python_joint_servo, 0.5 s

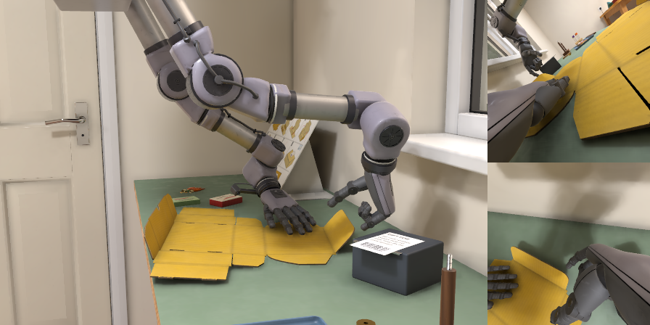R joints 22 6 62 29 -83 18, 481 -222 884, -51 54 -67, 77 -6 -64, 53, tips 15 0 125, 25 93 126, 5 44 74, -11 40 66, -27 38 59. L joints 19 -6 38 57 -61 -112, 410 31 759, 6 -28 -96, -13 95 -29, 30, tips 55 -104 74, 30 -143 97, 5 -154 101, -20 -144 99, -44 -122 85. Torso joints 724. Base. Camera 3 -1272 1180, 23 96 -16, 97 -24 -1
right.servo_j([0.380, 0.100, 1.089, 0.506, -1.449, 0.315])
right.gripper.move(0.053)
right.move_thumb(0.015, 0.000, 0.125)
right.move_index(0.025, 0.093, 0.126)
right.move_middle(0.005, 0.044, 0.074)
right.move_ring(-0.011, 0.040, 0.066)
right.move_little(-0.027, 0.038, 0.059)
left.servo_j([0.336, -0.107, 0.666, 0.990, -1.059, -1.956])
left.gripper.move(0.030)
left.move_thumb(0.055, -0.104, 0.074)
left.move_index(0.030, -0.143, 0.097)
left.move_middle(0.005, -0.154, 0.101)
left.move_ring(-0.020, -0.144, 0.099)
left.move_little(-0.044, -0.122, 0.085)
torso.move(0.724)
base.move(0.000, 0.000, 0.000)

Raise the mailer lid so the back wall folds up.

right.servo_j([0.377, 0.099, 1.094, 0.505, -1.451, 0.317])
right.move_thumb(0.015, 0.000, 0.124)
right.move_index(0.025, 0.092, 0.125)
right.move_middle(0.005, 0.043, 0.075)
right.move_ring(-0.011, 0.041, 0.066)
left.servo_j([0.202, -0.177, 0.981, 0.711, -1.130, -1.686])
left.gripper.move(0.007)
left.move_index(0.028, -0.124, 0.114)
left.move_middle(0.005, -0.128, 0.122)
left.move_ring(-0.019, -0.134, 0.107)
left.move_little(-0.045, -0.121, 0.085)
